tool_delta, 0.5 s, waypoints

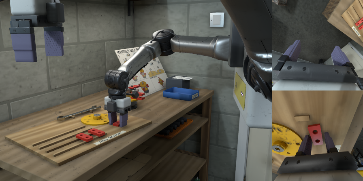R -76 380 1051, 0 100 0, 84 0 -55, 41. L -188 52 553, 0 100 0, 21 0 98, 94. Base. Camera 404, 0 23 97, 100 1 0

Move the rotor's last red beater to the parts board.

R530487440
